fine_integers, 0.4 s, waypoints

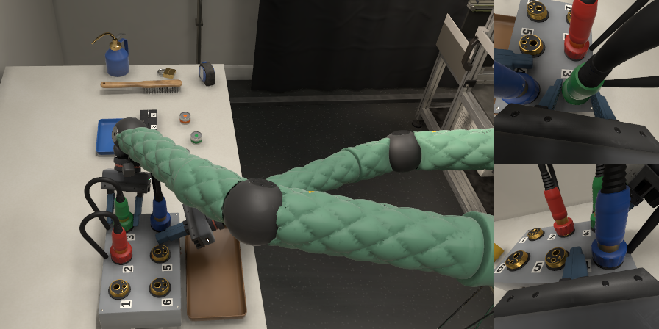R 738 648 93, 42 84 -33, 90 -45 0, 0. L 835 692 102, -45 47 -75, 72 69 0, 53. Camera 45 1106 1183, 49 -51 -71, -67 -74 8
73791,64828,9339,-18364,-11402,-13051,0,83482,69238,10243,-9630,-22616,-3615,5324

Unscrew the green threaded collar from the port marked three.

73796,64830,8972,-18456,-11450,-12981,0,83452,69315,10196,-5815,-23659,-2159,3880
